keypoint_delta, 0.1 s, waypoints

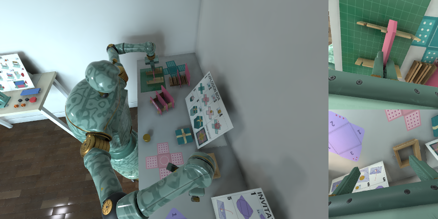R 66 647 94, 0 100 0, 5 0 100, 110. L -157 852 1005, 0 100 0, 99 0 12, 3. Base. Camera 1727, -6 82 56, 100 7 0

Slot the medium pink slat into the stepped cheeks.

R500500500 L500516500496500499505500501 B500500500
